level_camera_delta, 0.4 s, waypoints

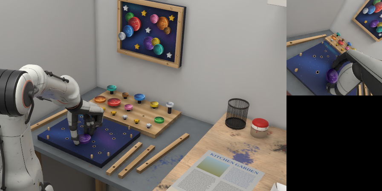R -207 842 1283, 0 100 -1, 41 1 91, 62, tips 21 25 176, 33 108 178, 9 108 178, -14 58 87, -31 56 79. Base. Camera 886, 2 46 89, 100 -3 0

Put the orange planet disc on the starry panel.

R500494500500500500501t500499500i500500500m500499500r500500505l501500503 B500500500
